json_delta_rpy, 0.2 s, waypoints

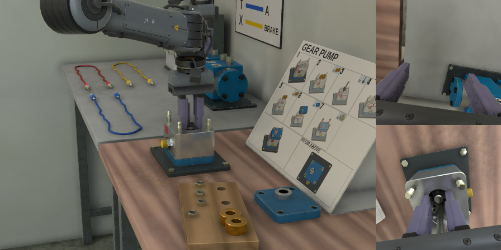R 341 -57 101, 0 0 -100, -100 0 0, 26. L 479 282 215, 0 0 -100, 0 100 0, 94. Base. Camera -37 -1259 500, 28 91 -31, 96 -29 0

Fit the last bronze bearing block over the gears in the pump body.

{"right": {"position": {"x": 0.0, "y": 0.0, "z": 10.5}}, "left": {"position": {"x": 0.0, "y": 0.0, "z": 0.1}}, "base": {"forward": -0.2, "left": -0.2, "turn_left": 0.0}}
